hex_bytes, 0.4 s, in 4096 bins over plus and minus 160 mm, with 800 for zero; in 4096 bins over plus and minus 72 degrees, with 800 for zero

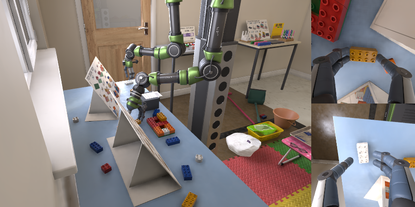R -208 597 1565, 0 100 0, 57 0 -82, 46, tips 0 -32 146, 12 30 146, -12 31 146. L -110 635 977, 0 100 0, -68 0 -73, 61, tips 0 39 146, 12 -38 147, -12 -38 147. Base. Camera 660, 0 47 88, 100 -1 0

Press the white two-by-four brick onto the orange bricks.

800800800800800800A32800800800800800800800800800800800800800800800A888006BF7BB8008F27E08008B97CE800800800
